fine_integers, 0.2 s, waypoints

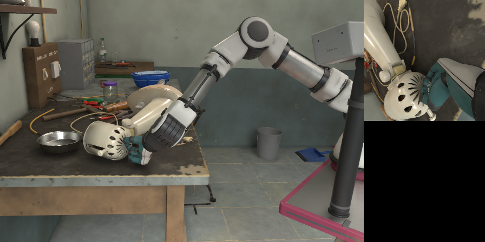R 859 362 54, 97 24 -9, 4 -49 -87, 0, tips 18 37 105, 19 55 108, 6 44 67, -10 41 60. Camera 87 989 457, 62 -73 -30, -76 -65 3
85950,36225,5429,-17116,7383,-13462,0,1767,3685,10521,1888,5455,10825,638,4379,6714,-983,4137,5990

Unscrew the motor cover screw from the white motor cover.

85930,36227,5240,-20405,4055,-14759,0,1760,3803,10433,1967,5083,10566,632,4379,6703,-981,4088,6016
